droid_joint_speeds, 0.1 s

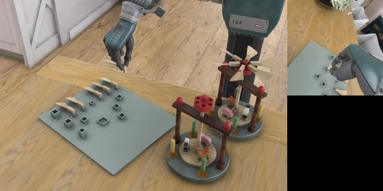R joints 110 80 -99 125 -112 79 -113, 475 -297 244, 0 6 -100, 95 -33 -2, 0, tips 15 36 124, 17 56 126, 7 45 62, -10 42 56, -22 41 51. Torso joints 639. Base. Camera 1322 143 869, -72 -32 -62, -40 92 0

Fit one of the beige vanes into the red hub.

[0.21, -0.66, -0.02, -0.03, 0.18, 0.25, 0.55, 1.00, 0.000, 0.000, 0.000, 0.000, 0.000, 0.000, 0.000, 0.000, 0.000, 0.000, 0.000, 0.000, 0.000, 0.000, 0.000, -0.014, 0.000, 0.000, 0.00]
